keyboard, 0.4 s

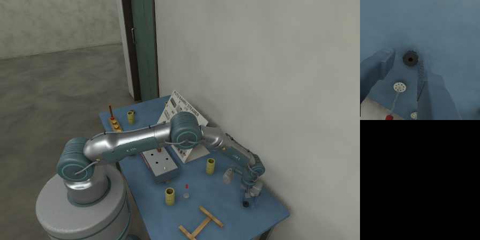R 326 975 654, 0 100 0, -84 0 55, 44. Base. Camera 1009, 1 60 80, 100 -1 0

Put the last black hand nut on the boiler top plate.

> d2 f16
